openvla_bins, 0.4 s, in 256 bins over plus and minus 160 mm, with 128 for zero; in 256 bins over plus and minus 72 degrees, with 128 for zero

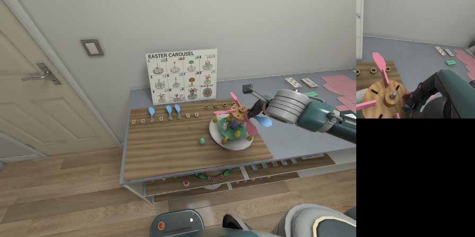R 315 -20 557, -7 46 88, 61 -68 40, 0, tips 15 38 125, 23 54 125, 7 53 125, -10 42 57, -22 41 52. Base. Camera 619, 0 -62 -78

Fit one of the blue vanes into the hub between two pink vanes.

128 128 128 128 128 128 8 128 120 130 129 133 129 128 133 130 128 128 128 128 128 128 128 128 128
